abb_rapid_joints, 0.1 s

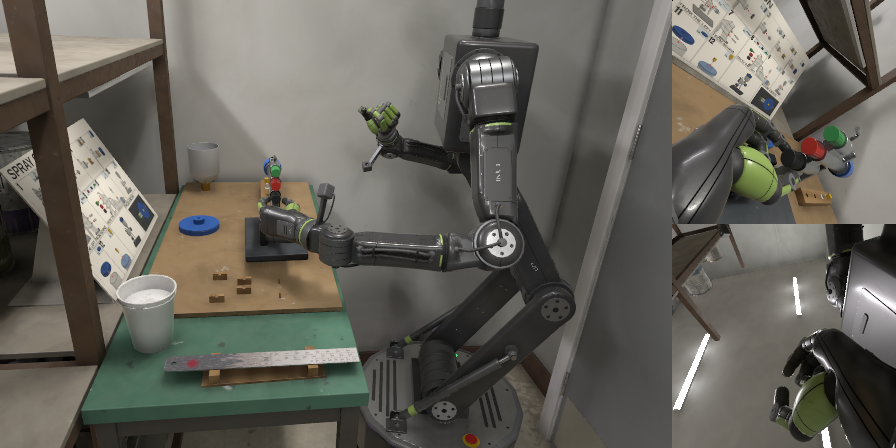R joints -24 13 -10 130 -45 57 -35, 289 -51 306, 64 30 70, -51 85 10, 5, tips 18 33 106, 18 62 108, 7 44 74, -10 40 66, -21 39 59. L joints -10 31 7 97 122 -41 1, 456 248 142, 24 -97 1, -97 -24 2, 11, tips 13 -29 124, 17 -66 126, 7 -44 64, -10 -43 57, -22 -41 51. Torso joints 454. Base. Camera 242 1243 534, 7 -91 -40, -99 -10 4
T_ROB_R: MoveAbsJ [-24.3,12.7,-10.2,129.8,-45.1,57.2,-35.4], vmax, fine, tool0;
T_ROB_R: g_MoveTo 4.8;
T_ROB_R: Set_thumb [17.5,32.9,106.2];
T_ROB_R: Set_index [18.1,61.6,108.2];
T_ROB_R: Set_middle [6.5,44.0,74.3];
T_ROB_R: Set_ring [-9.9,40.0,65.8];
T_ROB_R: Set_little [-21.0,38.9,59.4];
T_ROB_L: MoveAbsJ [-9.5,31.5,7.1,97.0,122.1,-41.3,1.2], vmax, fine, tool0;
T_ROB_L: g_MoveTo 11.5;
T_ROB_L: Set_thumb [13.3,-28.6,123.7];
T_ROB_L: Set_index [17.2,-65.9,125.6];
T_ROB_L: Set_middle [6.6,-44.1,64.4];
T_ROB_L: Set_ring [-9.9,-42.6,56.9];
T_ROB_L: Set_little [-22.0,-41.3,51.5];
Set_torso [453.9];
Set_base [0.0,0.0,0.0];

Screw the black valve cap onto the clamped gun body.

T_ROB_R: Set_thumb [18.0,32.7,106.3];
T_ROB_R: Set_index [18.0,62.0,108.2];
T_ROB_R: Set_middle [6.5,44.1,74.5];
T_ROB_R: Set_little [-20.7,38.9,59.5];
T_ROB_L: MoveAbsJ [-9.9,31.6,7.2,97.9,121.6,-40.1,1.5], vmax, fine, tool0;
T_ROB_L: g_MoveTo 13.0;
T_ROB_L: Set_thumb [15.0,-26.9,124.7];
T_ROB_L: Set_index [16.7,-66.2,125.5];
T_ROB_L: Set_middle [6.6,-43.2,71.1];
T_ROB_L: Set_ring [-10.0,-40.8,61.0];
T_ROB_L: Set_little [-21.4,-39.9,54.5];
